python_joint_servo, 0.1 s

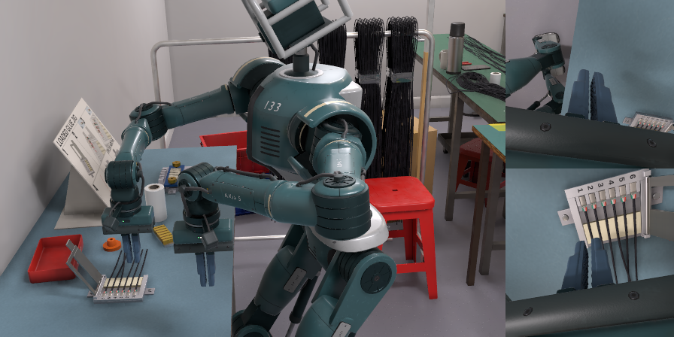R joints 79 11 -89 84 -101 88 1, 457 11 866, 0 -1 -100, 95 -30 0, 6. L joints 102 70 -106 130 91 -84 -47, 339 266 933, -1 0 -100, 96 -30 -1, 5. Torso joints 375. Base. Camera 542 1271 1598, -27 -88 -39, -95 31 -4
right.servo_j([1.377, 0.193, -1.562, 1.471, -1.760, 1.529, 0.012])
right.gripper.move(0.006)
left.servo_j([1.789, 1.218, -1.851, 2.275, 1.582, -1.472, -0.825])
left.gripper.move(0.005)
torso.move(0.375)
base.move(0.000, 0.000, 0.000)

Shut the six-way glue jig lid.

right.servo_j([1.384, 0.201, -1.553, 1.478, -1.749, 1.536, 0.010])
right.gripper.move(0.008)
left.gripper.move(0.007)
